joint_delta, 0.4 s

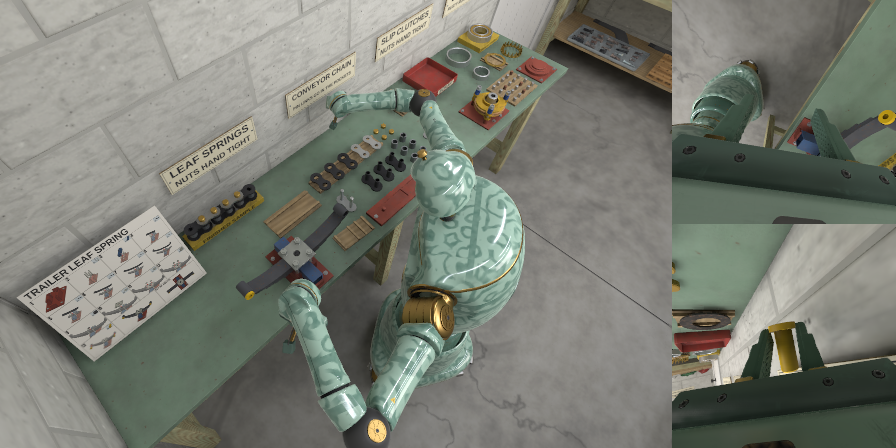R joints 97 69 -90 88 75 -112 -43, 547 -617 161, 17 -75 -64, 98 17 6, 28. L joints 149 72 -117 125 -110 120 -96, 385 327 246, 1 0 -100, 96 -27 1, 70. Torso joints 249. Base. Camera 225 606 1268, 14 -51 -85, -96 -27 0

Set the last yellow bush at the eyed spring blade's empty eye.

R611532574494640467332472 L495500498501499495502500 T502
